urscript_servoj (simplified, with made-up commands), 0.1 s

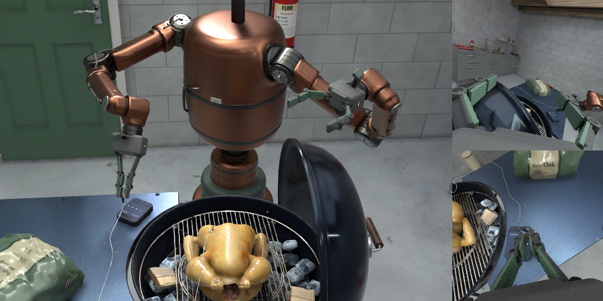R joints 79 29 -62 81 -125 66 42, 694 97 83, 54 29 -79, 46 -89 -1, 9. L joints -19 54 69 114 -74 59 -22, 406 557 413, 97 -22 -7, -22 -98 4, 138. Torso joints 399. Camera 1501 1156 1126, -65 -52 -56, -64 77 2
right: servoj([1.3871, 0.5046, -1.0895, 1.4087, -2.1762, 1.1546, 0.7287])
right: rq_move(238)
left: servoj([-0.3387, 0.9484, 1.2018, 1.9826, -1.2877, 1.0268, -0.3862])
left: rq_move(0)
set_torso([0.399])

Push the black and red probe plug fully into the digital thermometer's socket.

right: servoj([1.3986, 0.4466, -1.0871, 1.2812, -2.1690, 1.1128, 0.6651])
right: rq_move(255)
